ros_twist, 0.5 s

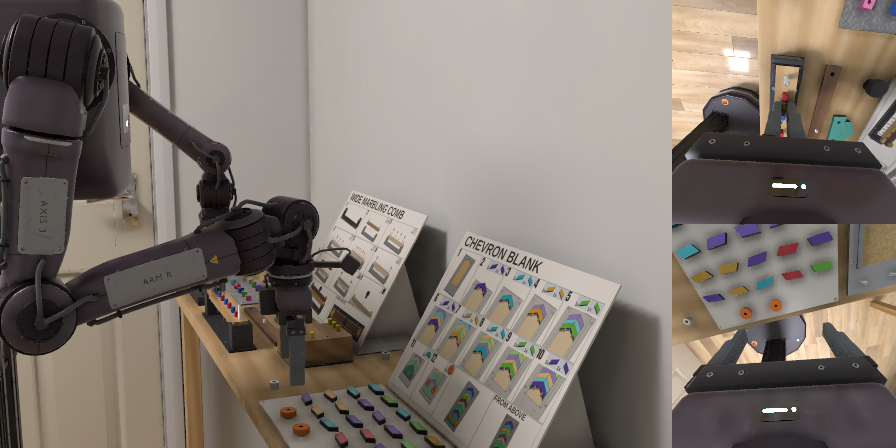R 360 -104 124, 0 0 -100, 0 -100 0, 110. L 275 566 81, 0 0 -100, 99 16 0, 8. Base. Camera 229 -1284 531, 16 97 -17, 99 -17 -1

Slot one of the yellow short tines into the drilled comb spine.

right_twist: {linear: {x: 0.000, y: 0.000, z: 0.000}, angular: {x: 0.00, y: 0.00, z: 0.00}}
right_gripper: {position: 0.110}
left_twist: {linear: {x: -0.001, y: 0.001, z: -0.011}, angular: {x: 0.00, y: 0.00, z: 0.00}}
left_gripper: {position: 0.019}
cmd_vel: {linear: {x: 0.000, y: 0.000}, angular: {z: 0.000}}
